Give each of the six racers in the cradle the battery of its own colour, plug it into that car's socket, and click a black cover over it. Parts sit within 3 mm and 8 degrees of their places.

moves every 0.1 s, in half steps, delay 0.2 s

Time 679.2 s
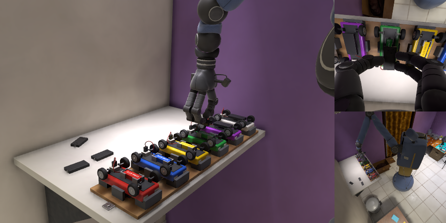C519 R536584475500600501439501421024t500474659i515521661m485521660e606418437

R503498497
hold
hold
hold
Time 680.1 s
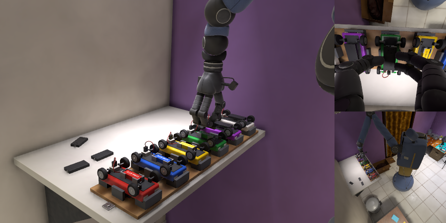C519 R538585474500600500438500421024t500474659i515521661m485521660e607418437

R498512501
R495528503
R495532503
R497526503
R500516500
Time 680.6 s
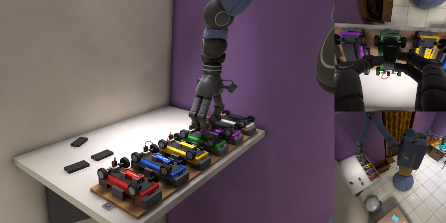C519 R537590475500600500438500421024t500474659i515521661m485521660e605422441

R501508498
R501504496
R501506498
hold
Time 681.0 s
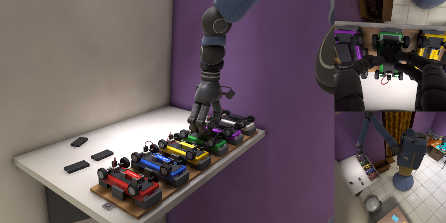C519 R536593475500600500438500421024t500474659i515521660m485521660e604423442

hold
hold
R499504498
R499510498
